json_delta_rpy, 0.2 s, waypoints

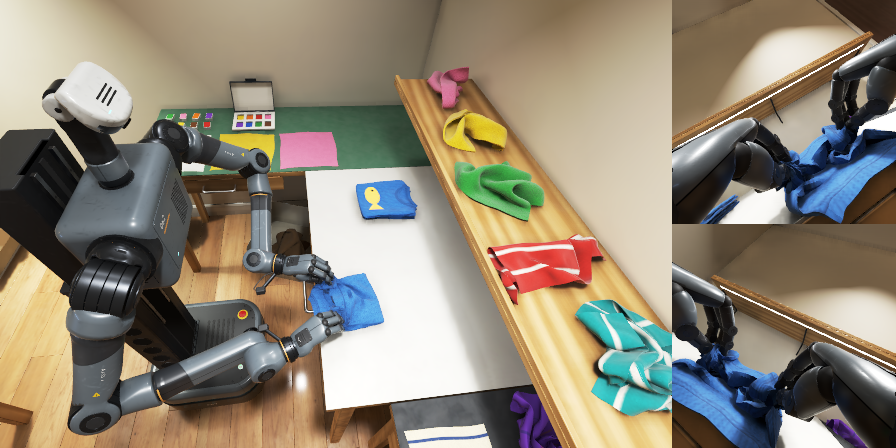R 509 -212 848, 74 34 -59, 57 16 81, 0, tips 17 46 121, 24 58 125, 6 56 125, -13 49 121. L 500 -82 844, 76 -26 -60, -59 10 -80, 0, tips 15 -46 122, 25 -58 124, 6 -58 127, -13 -51 121. Base. Camera 418 -573 1721, 13 63 -77, 99 -14 5

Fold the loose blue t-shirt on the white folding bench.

{"right": {"position": {"x": -0.7, "y": -0.5, "z": -1.0}, "rotation": {"roll": 6.3, "pitch": -1.8, "yaw": 0.6}, "thumb": {"thumb_x": 5.0, "thumb_y": 27.4, "thumb_z": -15.7}, "index": {"index_x": -1.9, "index_y": -23.2, "index_z": -10.4}, "middle": {"middle_x": 0.0, "middle_y": -11.8, "middle_z": -5.8}, "ring": {"ring_x": -0.2, "ring_y": 0.8, "ring_z": 0.0}}, "left": {"position": {"x": -0.6, "y": 0.4, "z": -1.1}, "rotation": {"roll": -6.0, "pitch": -2.6, "yaw": -0.6}, "thumb": {"thumb_x": 7.6, "thumb_y": -33.6, "thumb_z": -20.5}, "index": {"index_x": -1.6, "index_y": 18.8, "index_z": -8.9}, "middle": {"middle_x": 0.0, "middle_y": 16.0, "middle_z": -8.2}, "ring": {"ring_x": 0.2, "ring_y": 0.0, "ring_z": 0.0}}}
